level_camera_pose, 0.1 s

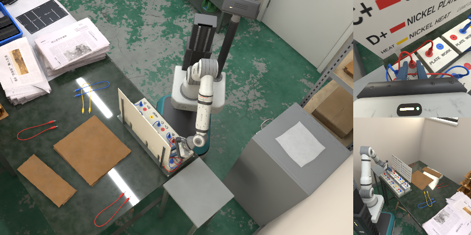R 141 1781 766, -70 71 -12, -17 0 98, 22. Base. Camera 1888, 9 87 49, 99 -10 0
R535945442430571488483500598022 B500500500

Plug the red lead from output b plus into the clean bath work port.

R538940442430571488483500598025
